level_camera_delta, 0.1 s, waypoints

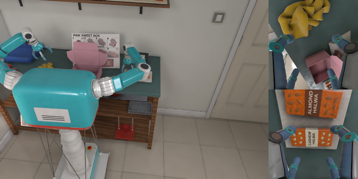R -24 923 1382, 0 100 1, -75 0 -66, 95, tips 0 -54 123, 54 0 124, 0 54 124, -54 0 124. L -676 768 1332, 17 94 30, -43 -21 88, 104, tips 0 58 123, 59 0 123, 0 -59 123, -59 0 123. Base. Camera 983, 2 63 77, 100 -3 0

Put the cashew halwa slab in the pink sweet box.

R500525500499500500501t500500501i500500500m500500500r500500500 L500500500500500501501t500500500i500500500m500500500r500500500 B500500500
